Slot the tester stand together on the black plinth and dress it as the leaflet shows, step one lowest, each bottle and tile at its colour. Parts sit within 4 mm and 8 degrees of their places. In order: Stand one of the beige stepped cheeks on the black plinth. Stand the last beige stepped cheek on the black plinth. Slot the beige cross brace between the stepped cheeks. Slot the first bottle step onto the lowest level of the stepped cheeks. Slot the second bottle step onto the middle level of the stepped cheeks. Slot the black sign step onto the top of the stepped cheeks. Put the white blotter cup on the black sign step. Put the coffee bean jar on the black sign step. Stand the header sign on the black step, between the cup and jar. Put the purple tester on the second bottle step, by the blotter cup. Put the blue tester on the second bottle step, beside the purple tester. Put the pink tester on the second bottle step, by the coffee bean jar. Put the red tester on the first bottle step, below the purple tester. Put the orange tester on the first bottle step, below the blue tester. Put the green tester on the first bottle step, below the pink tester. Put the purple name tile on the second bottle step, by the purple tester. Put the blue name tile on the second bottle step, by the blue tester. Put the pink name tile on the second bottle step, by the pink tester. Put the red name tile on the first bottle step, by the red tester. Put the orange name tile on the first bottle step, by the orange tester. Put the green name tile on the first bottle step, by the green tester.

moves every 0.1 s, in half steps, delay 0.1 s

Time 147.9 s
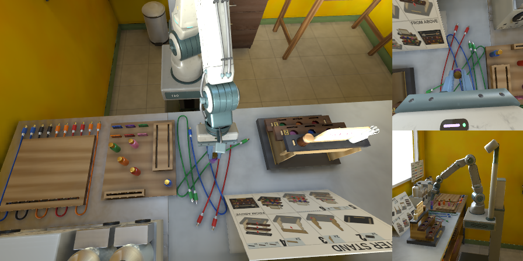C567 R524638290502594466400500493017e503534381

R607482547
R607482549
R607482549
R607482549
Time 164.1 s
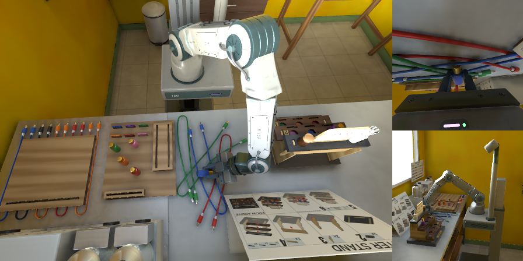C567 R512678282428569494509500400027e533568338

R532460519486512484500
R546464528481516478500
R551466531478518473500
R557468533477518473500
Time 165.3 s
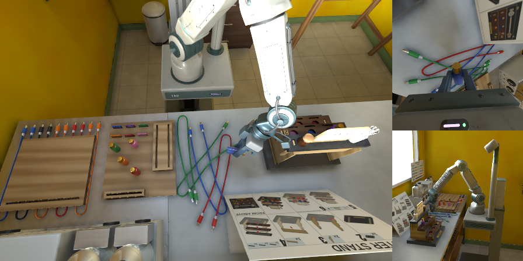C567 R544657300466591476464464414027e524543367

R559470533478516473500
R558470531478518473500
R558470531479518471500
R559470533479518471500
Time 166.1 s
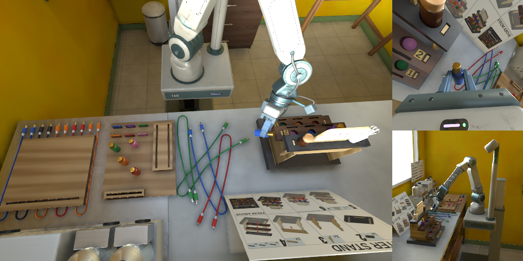C567 R568644313492587451430461441027e521536386

R560472523478518473500
R562478517477518473500
R563480514477518473500
R564484508477518473500
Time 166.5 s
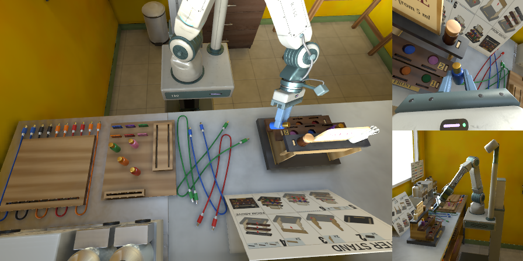C567 R581639317501579438416467457027e524537390

R566486502478518473500e546516521
R567492498478518473500e555520520
R570492495477518473500
R570496488477520473500
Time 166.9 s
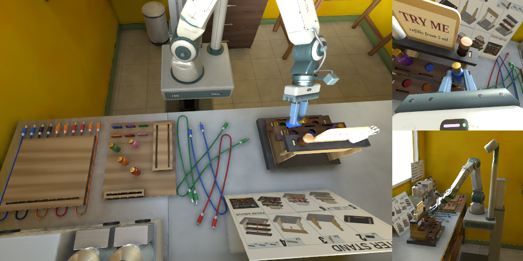C567 R595637318506567426406479473027e534541394

R570498487477518473500
R564500487478516473500
R553500490482514476500
R537506494486510484500
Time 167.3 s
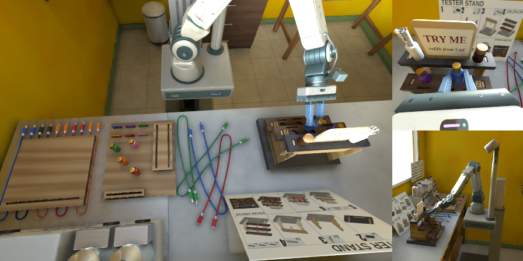C567 R609637315507553416401494488027e547548396

R524512496490506491500
R513520497495504495500
R507522498
R502516499
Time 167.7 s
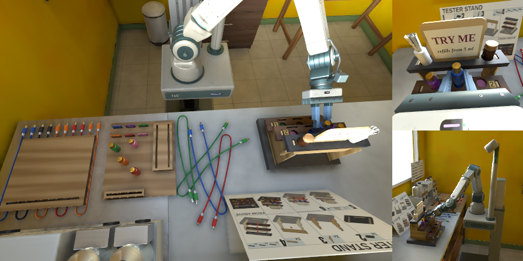C567 R613640314506548412400500493027e553552397

R500506500
hold
hold
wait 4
R498506499
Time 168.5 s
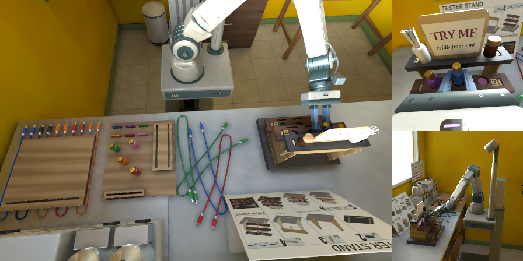C567 R614641314506548412400500493027e554553397

R498514499
R498518499
R500516500
R500516500
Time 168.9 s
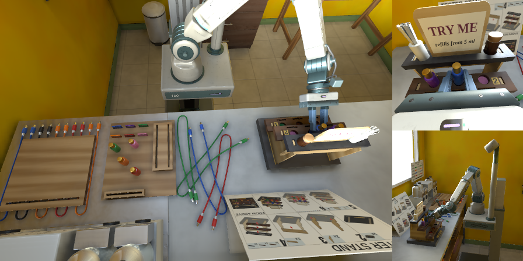C567 R613644314506548412400500493027e555554397

R500518500
hold
hold
hold
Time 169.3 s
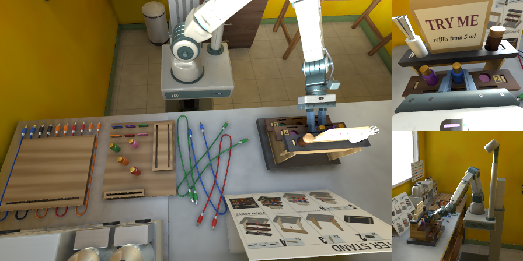C567 R614646314507547412400500493027e557555397

R500502500500502500515
hold
R500502500
hold
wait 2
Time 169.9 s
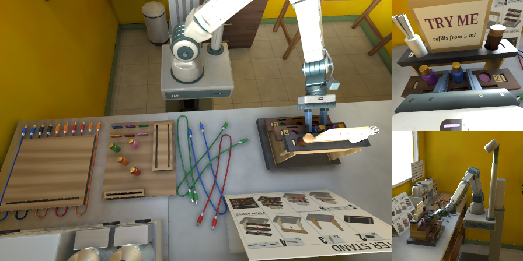C567 R614647314506547412400500494042e557556397

R497482510
R496464520
R489444532502498501500
R475440537
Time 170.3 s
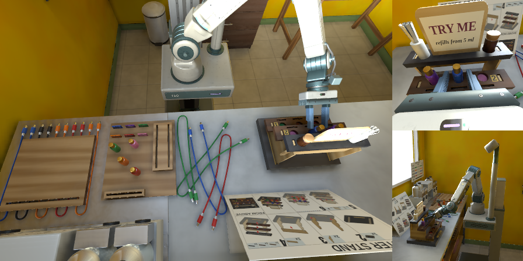C567 R613640318506548412400500493042e552552398

R440462522508498502500
R407496505513496504500
R387518487516494502500
R385524482516494502488
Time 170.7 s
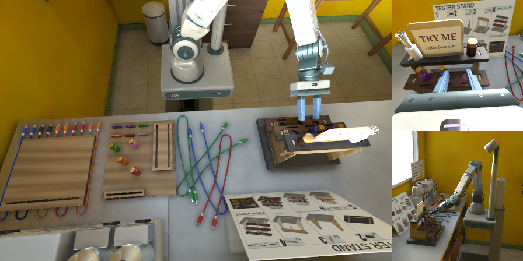C567 R596637320508554416401499490042e537542398

R387526474517496505500
R392530463517496505500
R398532448517494505500
R405534440518494503500e474494474
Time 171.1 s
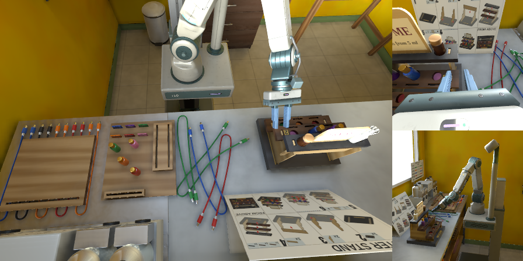C567 R574643312510564424401498485030e526537393

R411532433516494502500
R413532432515494504500
R407530432517494505500
R400524441517496505500
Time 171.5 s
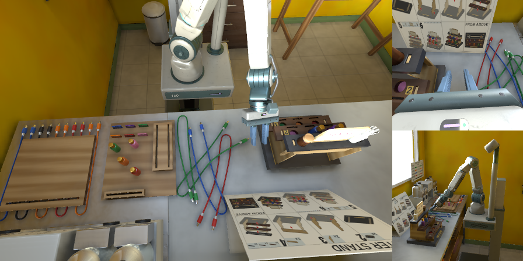C567 R555650298511573433402497481030e522537385

R397516452516496502500
R396510462516494502500
R402508470513494504500
R411504477512496503500
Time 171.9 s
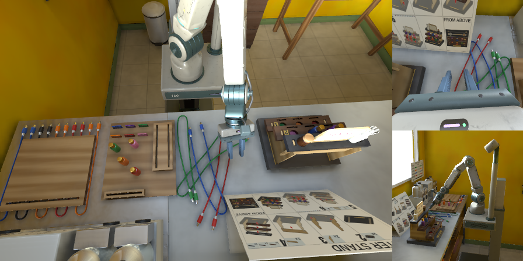C567 R534652290512580442403498477030e510536376

R418502483512496503500
R414502482512496503500
R412502481512496503500
R406502480512496501500
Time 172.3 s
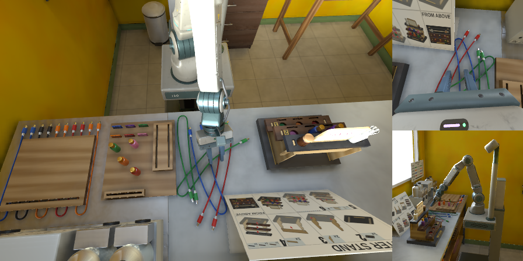C567 R517653286512585449404498473030e499536373

R396502479514496502500
R386502476516496502500
R384502476515494504500
R388500477515494504500
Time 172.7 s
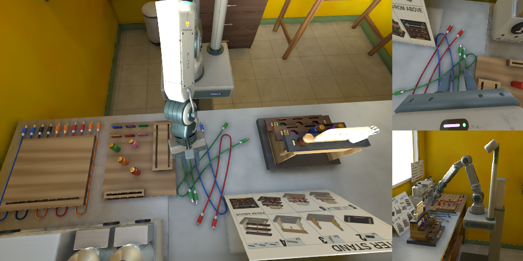C567 R494653282512590459405499469030e491537368

R396502479513496504500e485516465
R414502482512496503500e493516467
R439500487508498502500e495512474
R462500494506498502500
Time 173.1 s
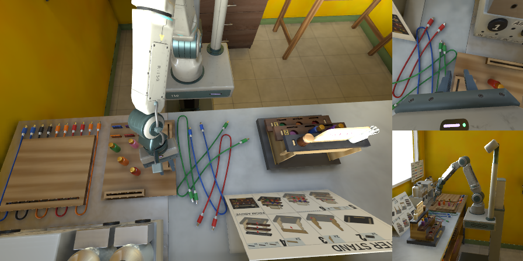C567 R476653278512594467406500466030e488540361

R482500497
hold
hold
hold
B498500496
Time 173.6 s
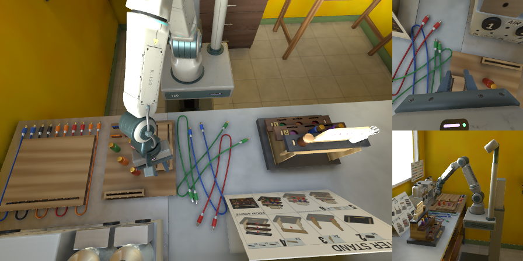C567 R474654277512594468406500466030e487541360

B490500484
B479501465
R497498503 B468501448
B462502439
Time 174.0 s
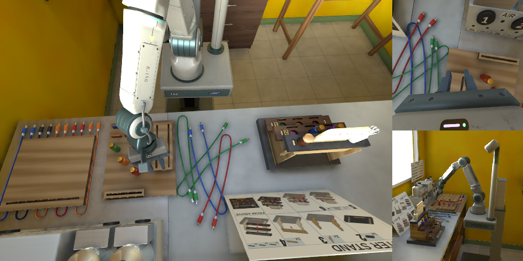C567 R465654284509594467404500472030e482541368

R499498502 B460502437
R499498502500502500500 B464502441
B471501455
R501502498500500500500 B482501473
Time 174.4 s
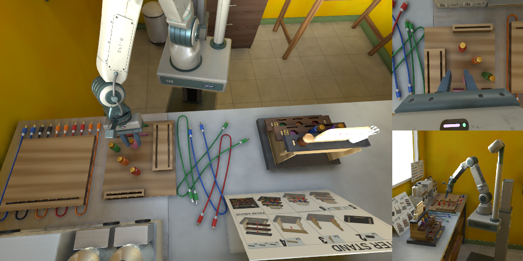C567 R442653308503594466400500490030e475541385

R503502497
R503502497
hold
hold
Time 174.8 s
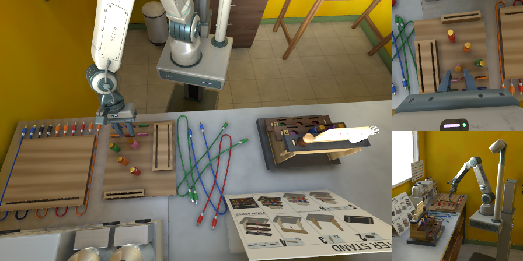C567 R439654311503594466400500493030e474541387

hold
hold
R498508501
R495516505500502500500
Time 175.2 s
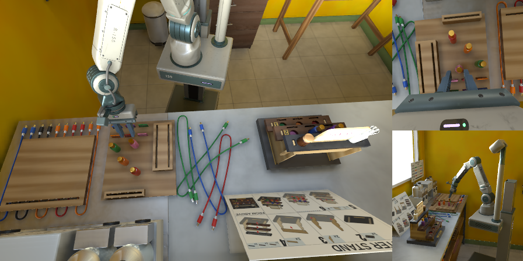C567 R439654311503594466400500493030e474541387

R495524503
R498522499
R501516498
hold
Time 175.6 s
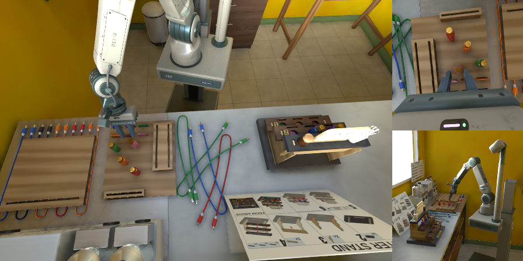C567 R438658312502594466400500494030e473542385

R500500500
hold
hold
hold
R501510496
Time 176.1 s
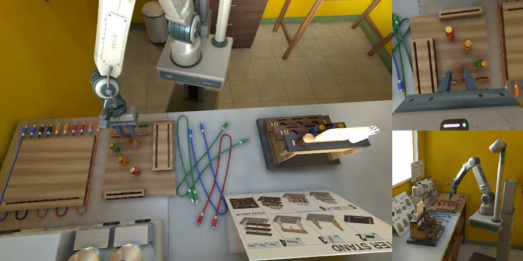C567 R438658312502594466400500494030e473542385

R500520492498500499500
R498532491
R498536493
R500532494
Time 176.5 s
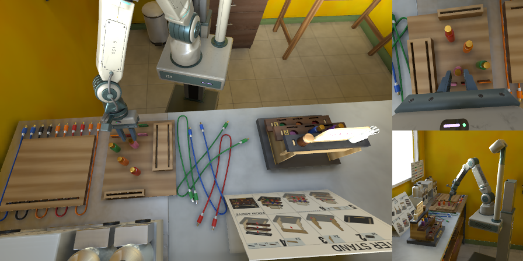C567 R438664310502594465400500494030e470545381

R502524494
R501512498
R500504500
hold
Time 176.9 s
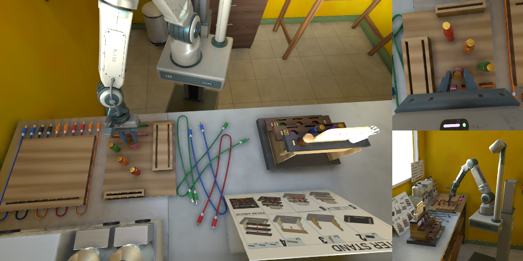C567 R438667310502594465400500494030e468546379

R500500500500498500470
hold
R500500500500500500500
hold
hold
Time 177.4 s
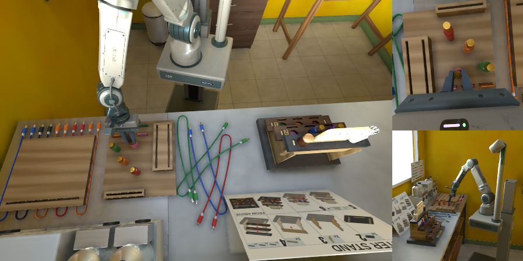C567 R438667310503594465400500493017e468546379

hold
R500484500
R502464501
R508440500
R518428501e534472541
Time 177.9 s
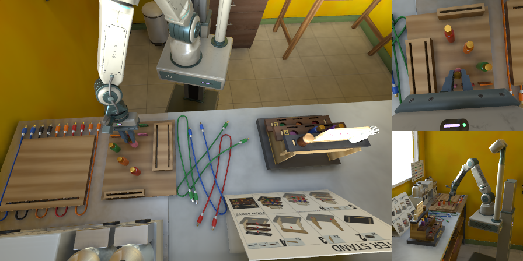C567 R439661310503594465400500493017e472544382

R527422501e535470547
R528426504
R524442503
R518462501
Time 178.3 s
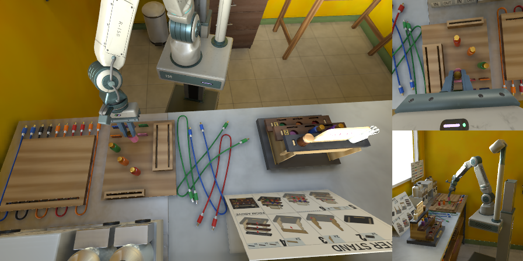C567 R444646310502594465400500493017e479538391

R511480499
hold
hold
hold
hold
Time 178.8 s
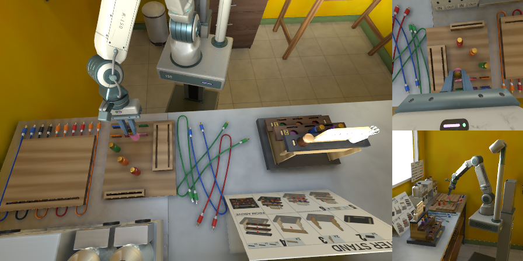C567 R446644310503594465400500493017e480537393

R513496489496498499500
R532490476493496496500
R556482458488492492500
R574476444482488491500
R585470435476488489500
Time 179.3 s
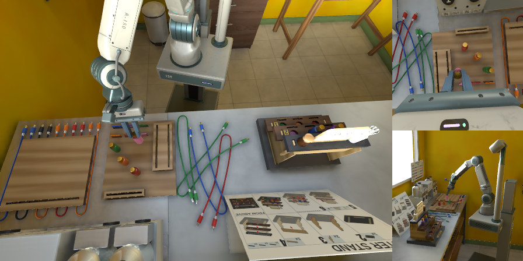C567 R454641304507591460401503489017e481537393

R590464430474488489500
R588460429474492490500
R588458431473494492500
R589454436473496494500
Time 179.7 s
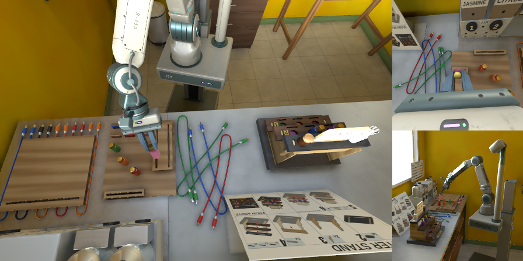C567 R472634289517582445402507481017e483537392

R590450438473498494500e503500503
R590448440472502496500e504500501
R585448443474506497500
R575448448475512501500
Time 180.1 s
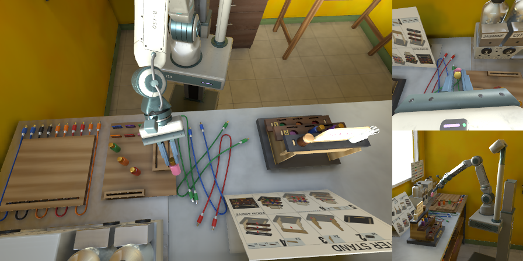C567 R490624276519569430402506480017e485537392

R557448452474520505500
R538446461474526509500
R521448471476530512500
R518448482478530512500
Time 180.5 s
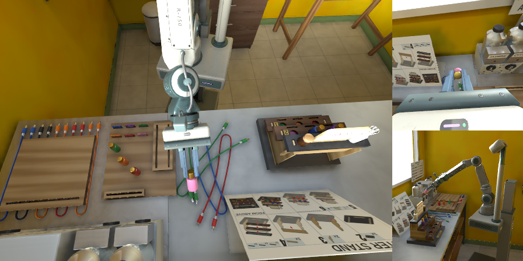C567 R501613267505556417400499494017e489537392

R517452492482532512500
R531460507487532509500
R553472525495532505500
R572496545508526502500
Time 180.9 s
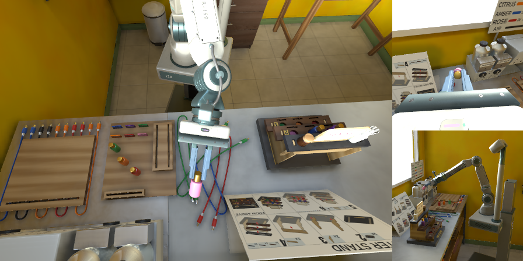C567 R507604267481546413402493517017e495537393

R583518561521516498500
R584536569530508496500
R583542575536502498500
R580544577538496498500
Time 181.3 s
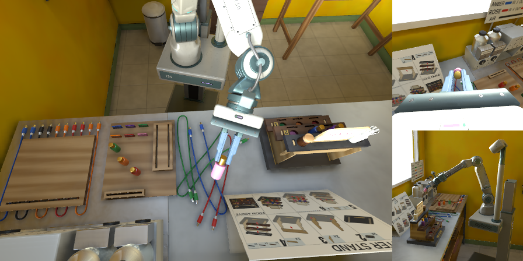C567 R523609280473559424404490527017e500537394

R576544576537490496500
R574540575537488494500
R574536575536486491500
R577532574534482491500
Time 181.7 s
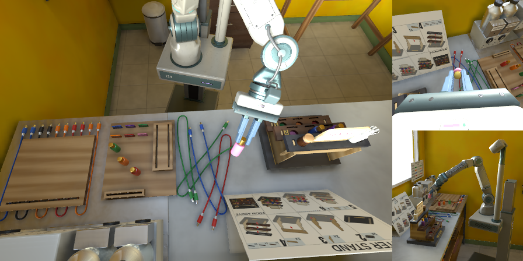C567 R539617296479578441402487517017e501537394

R577530574532480490500
R581524566530482490500
R589522554526484491500
R600520535515488490500
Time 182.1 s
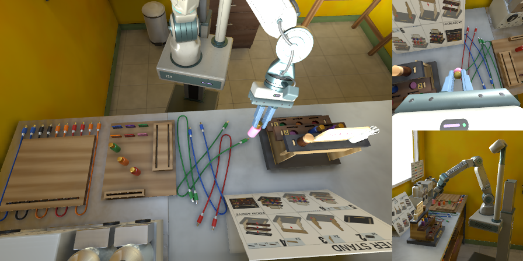C567 R556623311491590458400491502017e503538392

R607522518508492492500
R614522509506494493500
R611522504504496495500
R600520499502496494500
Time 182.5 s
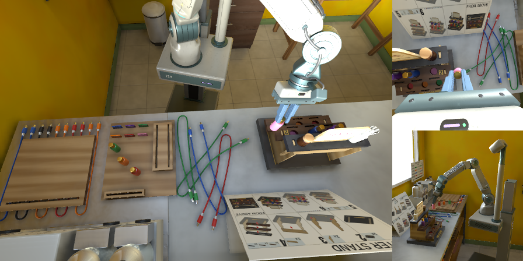C567 R579627315498593464400496496017e513545382

R585518493502496494500
R561520490
R538524490501498496500
R518526495
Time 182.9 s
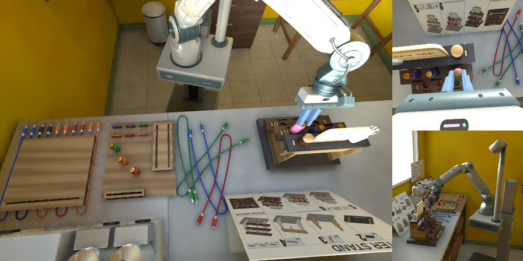C567 R595632313501594466400499494017e521551376

R505524497
R500516500500500500500
hold
R500500500
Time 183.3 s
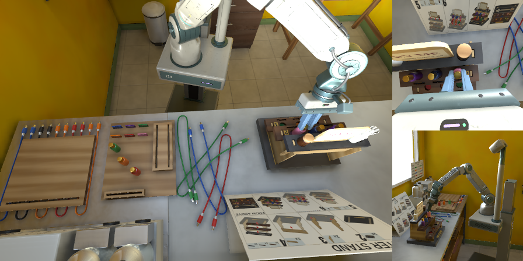C567 R596636313502594466400500494017e522553375

hold
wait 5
R498498501
hold
hold
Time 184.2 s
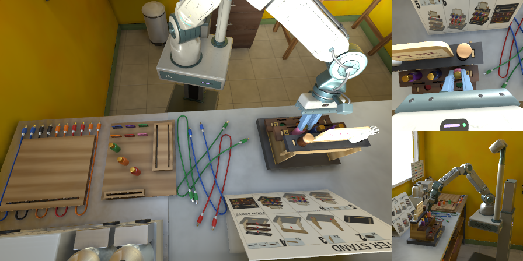C567 R596636313502594466400500494017e522553375

R500500500
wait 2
R502506501
R501512502
R501516502
R501516502
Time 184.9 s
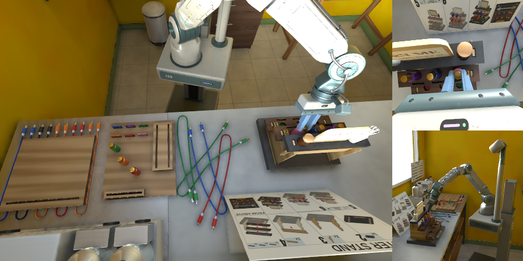C567 R596638313502594466400500494017e523553374

R500518500
R500518500
hold
R499504502
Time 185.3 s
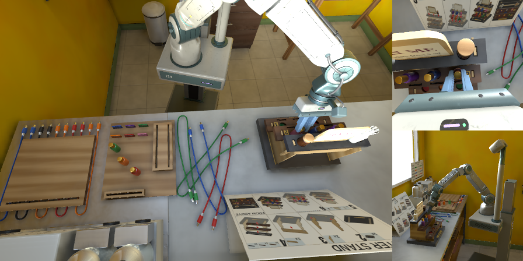C567 R596641313502594465400500494017e524554374

hold
hold
R498504499502500501513
hold
hold
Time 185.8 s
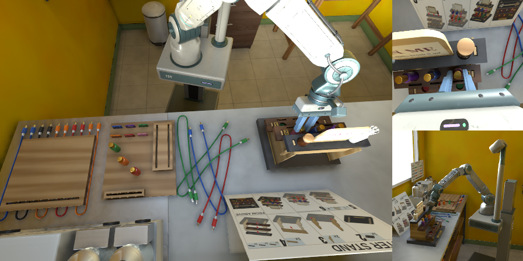C567 R596642313502594466400500494030e524554374

R499500502
hold
hold
hold
R499482502
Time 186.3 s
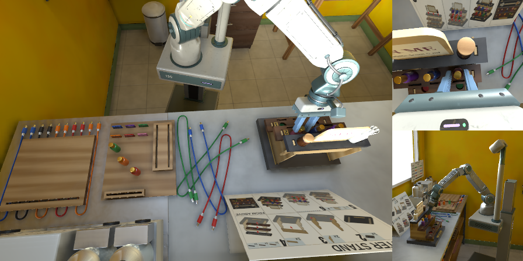C567 R596642313502594466400500494030e524554374

R495464505
R472454503
R445460497
R416480489
